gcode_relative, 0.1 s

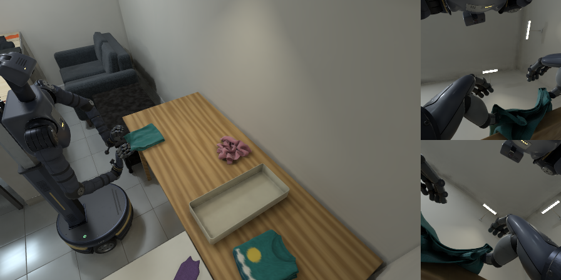R 415 -91 847, 95 8 31, -31 -3 95, 50, tips 15 15 125, 21 79 125, 4 80 125, -12 80 122, -27 82 109. L 408 65 842, 78 -58 23, 30 2 -95, 49, tips 14 -15 124, 21 -79 125, 4 -79 125, -13 -80 122, -27 -81 109. Base. Camera 398 -1229 1896, 33 64 -69, 89 -46 0

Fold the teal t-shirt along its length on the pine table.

T1 G91 G1 X0.9 Y0.4 Z0.3 A0.0 B0.0 C0.0 S50.2
T2 G91 G1 X0.4 Y-1.0 Z1.0 A0.0 B0.0 C0.0 S49.6
